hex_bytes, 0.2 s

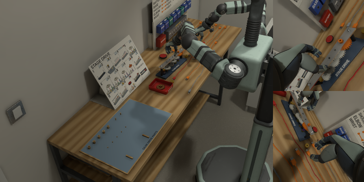R 352 1066 1893, 0 100 0, -96 0 27, 26, tips 12 20 105, 20 59 105, 6 58 106, -8 34 55. L 165 1082 1771, -1 100 -2, 69 -1 -72, 39, tips 13 -13 105, 20 -65 105, 6 -65 106, -9 -35 50. Base. Camera 1203, -4 62 79, 100 7 0

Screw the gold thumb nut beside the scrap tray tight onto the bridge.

8068047FE800800800ACC80080080080080080080080080080080080072C8E6771816807A8F7F3800800800800800800800800800801807821800800800
